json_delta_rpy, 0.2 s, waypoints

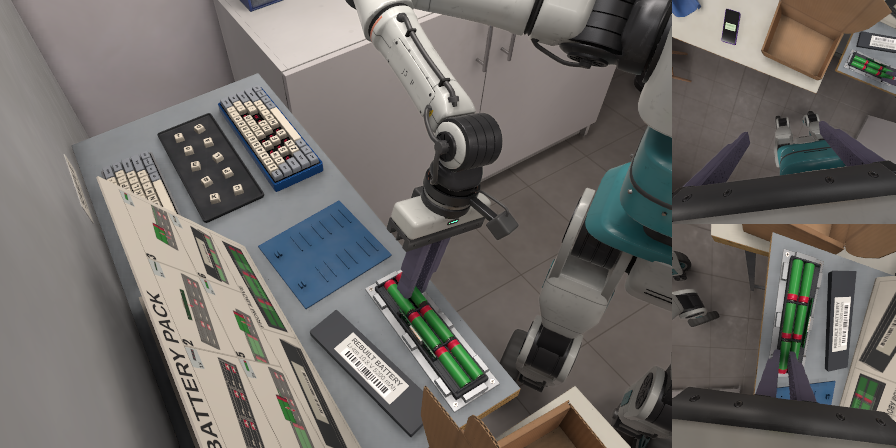R 357 -350 31, 23 -13 -97, 84 -47 26, 15. L 291 92 325, 0 0 -100, 0 -100 0, 128. Base. Camera 766 -168 719, -51 -39 -77, -52 85 -8

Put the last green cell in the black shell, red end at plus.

{"right": {"position": {"x": 0.1, "y": -0.2, "z": 0.0}, "rotation": {"roll": 0.2, "pitch": 0.3, "yaw": -0.2}, "grip": 0.24}, "left": {"position": {"x": 0.3, "y": -0.1, "z": 0.2}}}
